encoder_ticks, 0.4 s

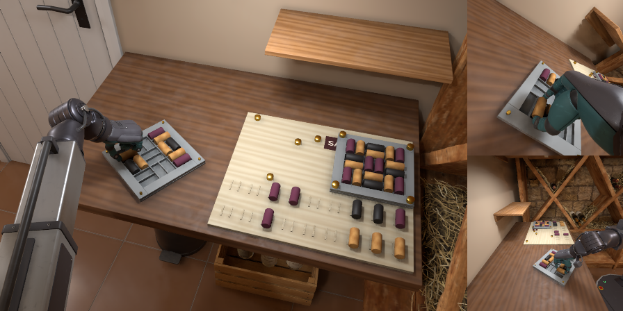R joints -5 91 169 -31 -71 61, 778 -13 894, 0 1 -100, 63 -77 -1, 20, tips 15 16 122, 15 70 123, 7 32 70, -8 28 65, -17 31 56. Torso joints 584. Base. Camera 42 -300 1725, 66 1 -75, 1 -100 0
1987,3083,169,1692,1239,2745,20,15,16,122,15,70,123,7,32,70,-8,28,65,-17,31,56,584,0,0,2048

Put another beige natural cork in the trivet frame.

1986,3082,169,1691,1241,2746,5,16,30,119,16,57,121,7,32,69,-8,29,63,-16,31,57,584,0,0,2048
